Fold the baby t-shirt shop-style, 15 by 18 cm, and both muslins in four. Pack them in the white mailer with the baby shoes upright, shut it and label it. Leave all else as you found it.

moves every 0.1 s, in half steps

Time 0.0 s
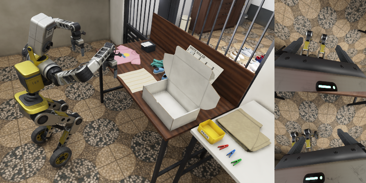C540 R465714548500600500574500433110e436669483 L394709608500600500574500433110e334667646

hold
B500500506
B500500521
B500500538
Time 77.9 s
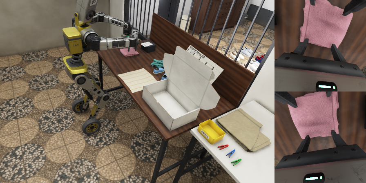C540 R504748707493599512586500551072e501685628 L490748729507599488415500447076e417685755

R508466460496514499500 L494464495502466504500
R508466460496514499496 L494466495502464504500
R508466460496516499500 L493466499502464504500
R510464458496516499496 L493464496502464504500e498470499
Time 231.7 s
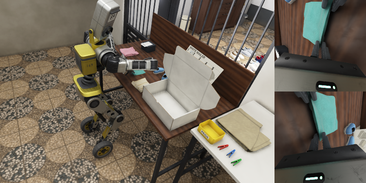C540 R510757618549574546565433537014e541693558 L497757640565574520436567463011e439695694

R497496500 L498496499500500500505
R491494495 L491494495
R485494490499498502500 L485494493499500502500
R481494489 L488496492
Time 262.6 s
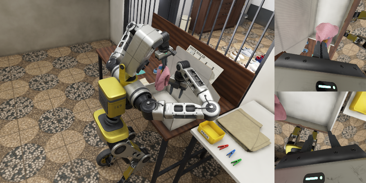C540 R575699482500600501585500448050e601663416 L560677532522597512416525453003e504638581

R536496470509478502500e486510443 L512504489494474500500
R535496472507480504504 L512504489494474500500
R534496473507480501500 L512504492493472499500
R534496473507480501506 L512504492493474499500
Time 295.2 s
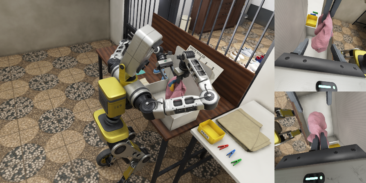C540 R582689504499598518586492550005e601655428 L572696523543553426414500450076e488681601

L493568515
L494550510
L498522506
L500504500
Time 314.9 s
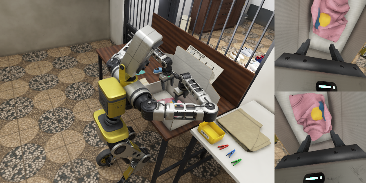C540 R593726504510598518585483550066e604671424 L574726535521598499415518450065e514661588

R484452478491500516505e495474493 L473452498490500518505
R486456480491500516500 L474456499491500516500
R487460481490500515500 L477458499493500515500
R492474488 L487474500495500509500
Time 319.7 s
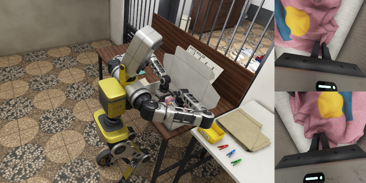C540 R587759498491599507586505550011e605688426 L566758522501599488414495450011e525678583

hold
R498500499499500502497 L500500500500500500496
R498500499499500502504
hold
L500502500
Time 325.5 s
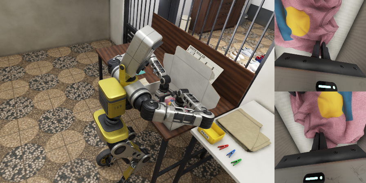C540 R587758498490599506586506550002e605688426 L566758522501599488414494450008e525678583

R501476496 L500476506
R501464493 L500464506
R499462492 L500460506
R501460490 L499460507
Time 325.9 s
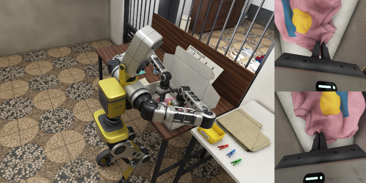C540 R587752497490599506586505550002e605685423 L566752523501599488414495450008e523675584

R502460491 L501460508
R500470494e500480494 L500470506
R500486497 L500486503
hold
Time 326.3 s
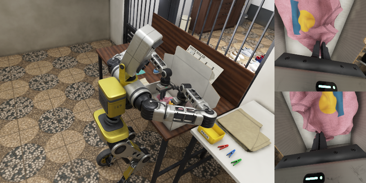C540 R587745496490599506586505550002e605681422 L566745524501599488414495450008e522671585

hold
hold
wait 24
R500496500 L500496500
R501478498501500498500 L499478507501500498500
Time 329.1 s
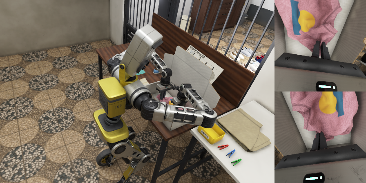C540 R587745495490599506586505550002e605681422 L566745524501599488414495450008e522672585

R501458496 L498458514503500497500
R500450494501500496500 L497450519503500497500
R501450496 L499450520503500497500e478466507
R503448497500500497500 L499448520
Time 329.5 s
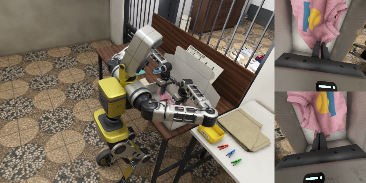C540 R587735495492599507586503550002e604677420 L566735528503599489414498450008e517666587

R501448496503500497500 L497448519501500498500
R500450494e495470490 L497448519503500497500
R501448496503500497500 L497450516503500497500
R500444497501500496500 L497446513503500497500
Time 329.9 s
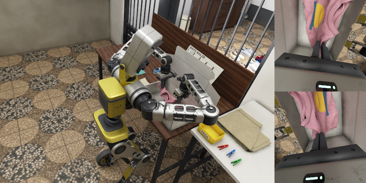C540 R587722494495599510586499550002e603671418 L565722532505599491414500449008e512660588

R498440499502500494500 L498440509502500494500
R500438500502500494500 L495436506504500493500
R498438499502500494500 L493436505505500494500
R498436499504500493500 L496436505505500494500e483466496
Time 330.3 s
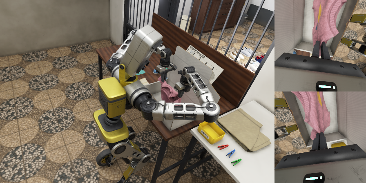C540 R587708493500599512586494550002e602665417 L564708533510599494414506450008e508655588

R500436500504500493500 L498438506502500494500e480468496
R500438500504500495500 L495438506502500494500
R499438502504500495500 L495438506504500493500
R498436499504500493500 L496436505504500493500
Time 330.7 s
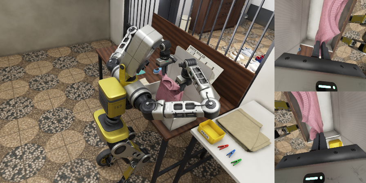C540 R587694493504599515586489550002e601659417 L563694534516599496414512450008e504648588

R498442499504500493500e489466501 L495440506504500495500
R500464500 L496464505
L502490501501500498500
L503500500
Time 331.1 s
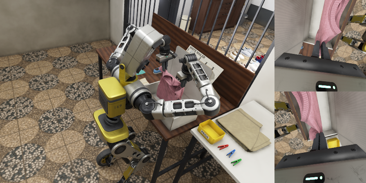C540 R587688493506598516586486550002e599655417 L562688535517598498414514450008e502645587

R500500500 L500500500
hold
hold
hold
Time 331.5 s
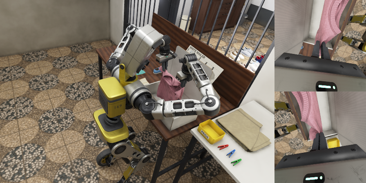C540 R587688493506598516586486550002e599655417 L562688535517598498414514450008e502645587

hold
hold
R500498500
R500494500 L500494500
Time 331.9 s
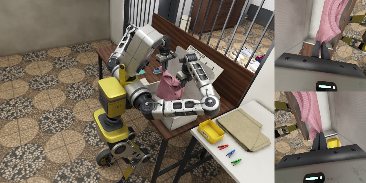C540 R587688493506598516586486550002e599655417 L562688535517598498414514450008e502645587

R500482500e500482500 L500484500e498480499
R500470500e500466500 L500470500e498464499
R500458500e500458500 L498458499e500456500
R500450500e499454502 L500450500e500454497
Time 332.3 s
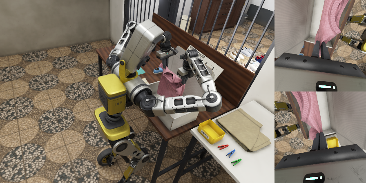C540 R587680493506598516586486550002e599648417 L562680535517598498415514450008e502639586

R500446500e499454502 L500446500e500454497
R498454499e499456502 L500454500e500458500
R500460500e500458500 L500460500e500460500
R500462500e500460500 L500462500e500460500
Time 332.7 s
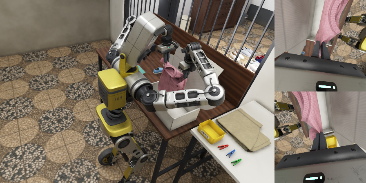C540 R587671493506598516586486550002e599639418 L562671535517598498414514450008e502629586

R500462500e500460500 L500462500e500460500
R500460500e500460500 L500460500e500460500
R500462500e500462500 L500462500e500460500
R500460500e500462500 L500460500e500460500
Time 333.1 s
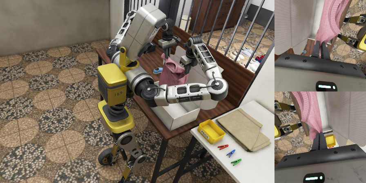C540 R587662493506598516586486550002e599630418 L562662535517598498415514450008e502620586

R500460500e500460500 L500460500e500460500
R500464500e500460500 L500464500e500460500
R500474500e501464498 L500474500e500464503
R501486498 L500486500e500480503
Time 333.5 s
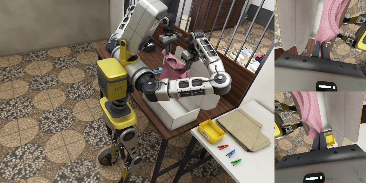C540 R587655493506598516586486550002e599621417 L562655535517598498415514450008e502612586

hold
R500500500
hold
hold
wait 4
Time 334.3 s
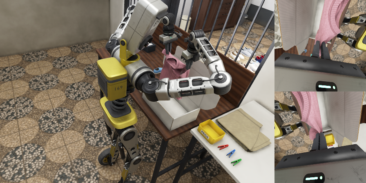C540 R587654493506598516586486550002e599621417 L562654535517598498414514450008e502611586

B499500502
B498500507
B497500514
L499500502 B496500521
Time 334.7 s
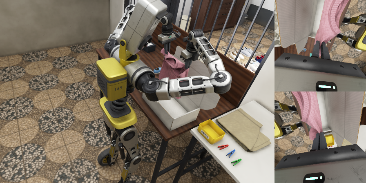C540 R585654496506598516584486552002e600621419 L560654537517598498416514448008e499611586

B494500528
L499500502 B492500534
B491500540
B490499546
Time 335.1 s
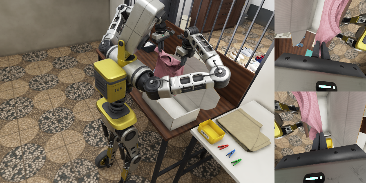C540 R579654504504598517578486561002e602621429 L549654542518598500422514439008e485611585

B488499551
R500500500 B487499556
L497498500 B486499561
R499500502 B486499566
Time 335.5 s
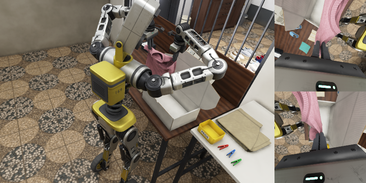C540 R569654514502598517568486572002e603621445 L534654547517598503432514428008e461611579

B485499570
B484499573
B483499576
B482499579
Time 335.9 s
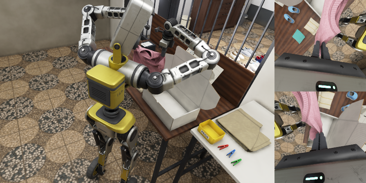C540 R552654526498598517550486586002e601621466 L511654550516598507450514414007e433611565

B482499581
B482499582
B482498583
B481498584
